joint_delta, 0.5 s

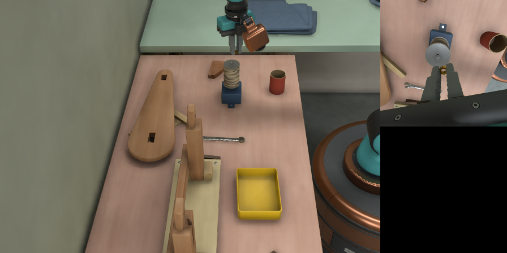R joints 15 -5 105 0 80 -117, 587 -138 201, 0 0 -100, -98 -22 0, 11. Camera 834 1129 1050, -5 -74 -67, -99 12 -6

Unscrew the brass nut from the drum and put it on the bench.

R454394618500488547489
